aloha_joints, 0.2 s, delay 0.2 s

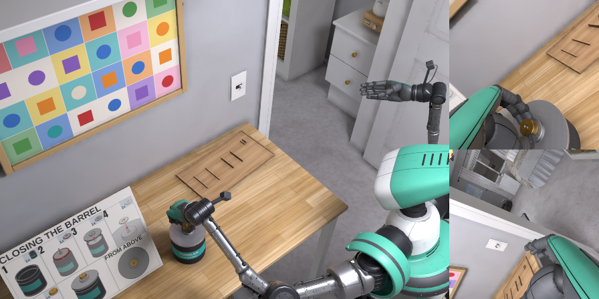R joints 50 51 32 129 -98 92 -63, 449 -291 315, 50 86 -1, 79 -47 -39, 96, tips 15 -12 123, 21 106 124, 4 106 125, -13 107 122, -28 104 102. L joints 97 68 -42 73 79 -90 -9, 585 490 147, 1 0 -100, -99 16 -1, 19, tips 15 -26 124, 24 -60 125, 6 -61 125, -9 -40 59, -21 -39 53. Torso joints 145. Base. Camera -101 1040 1394, 48 -50 -72, -71 -70 1
[1.686, 1.182, -0.736, 1.269, 1.386, -1.565, -0.158, 0.20, 0.015, -0.026, 0.124, 0.024, -0.060, 0.125, 0.006, -0.061, 0.125, -0.009, -0.040, 0.059, -0.021, -0.039, 0.053, 0.880, 0.895, 0.553, 2.244, -1.709, 1.600, -1.098, 1.00, 0.015, -0.012, 0.123, 0.021, 0.106, 0.124, 0.004, 0.106, 0.125, -0.013, 0.107, 0.122, -0.028, 0.104, 0.102, 0.145, 0.000, 0.000, 0.000]

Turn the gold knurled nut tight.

[1.672, 1.181, -0.732, 1.256, 1.405, -1.560, -0.193, 0.04, 0.017, -0.051, 0.115, 0.022, -0.049, 0.120, 0.006, -0.049, 0.119, -0.010, -0.041, 0.057, -0.021, -0.040, 0.052, 0.881, 0.897, 0.549, 2.243, -1.711, 1.598, -1.097, 1.00, 0.015, -0.012, 0.123, 0.021, 0.106, 0.124, 0.004, 0.106, 0.125, -0.013, 0.107, 0.122, -0.028, 0.104, 0.102, 0.144, 0.000, 0.000, 0.000]
